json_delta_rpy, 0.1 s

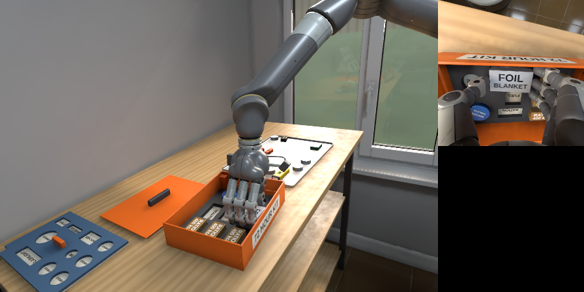R 604 262 45, -1 9 -100, -12 99 9, 87, tips 0 -56 176, 30 53 178, 0 54 178, -30 53 178. Base. Camera 260 825 484, 57 -74 -35, -81 -58 -9

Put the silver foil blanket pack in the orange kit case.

{"arm": {"grip": 0.59, "thumb": {"thumb_x": 0.0, "thumb_y": -1.7, "thumb_z": 0.0}, "index": {"index_x": 0.0, "index_y": 2.0, "index_z": 0.0}, "middle": {"middle_x": 0.0, "middle_y": 2.0, "middle_z": 0.0}, "ring": {"ring_x": 0.0, "ring_y": 2.0, "ring_z": 0.0}}}
